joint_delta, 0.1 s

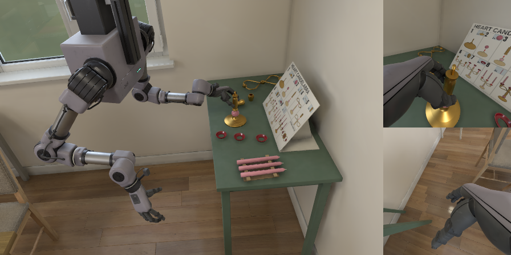R joints -46 12 132 0 -60 100, 242 -297 70, 36 55 -75, 26 -84 -48, 96, tips 15 -12 123, 26 105 124, 5 106 125, -16 106 122, -40 102 103. L joints -19 7 112 -34 -52 108, 431 375 128, 67 -14 -73, -22 -98 -2, 40, tips 15 -19 124, 23 -74 126, 5 -75 125, -11 -40 66, -27 -38 59. Torso joints 520. Base. Camera 661 -943 1033, -28 73 -62, 96 27 -10

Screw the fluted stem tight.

R500499500500500500500t500500500i500500500r500500500 L496503509503495499501t500500500i500500500r500500500l500500500 B500500500
